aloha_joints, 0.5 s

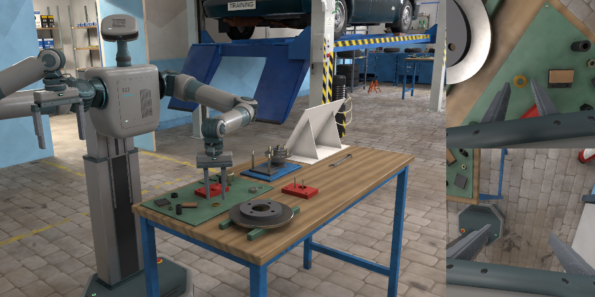R joints 47 89 -13 134 -66 114 -130, 325 -457 297, 0 0 -100, 0 -100 0, 128. L joints 77 10 -86 87 77 -91 31, 603 -36 36, 0 0 -100, -71 -70 0, 46. Torso joints 740. Base. Camera 1610 -1095 621, -65 71 -27, 75 67 -3
[1.339, 0.181, -1.505, 1.515, 1.340, -1.581, 0.534, 0.36, 0.820, 1.549, -0.235, 2.345, -1.150, 1.987, -2.266, 1.00, 0.740, 0.000, 0.000, 0.000]

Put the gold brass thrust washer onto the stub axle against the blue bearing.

[1.312, 0.180, -1.529, 1.500, 1.312, -1.546, 0.527, 0.36, 0.822, 1.547, -0.235, 2.345, -1.149, 1.989, -2.265, 1.00, 0.740, 0.000, 0.000, 0.000]
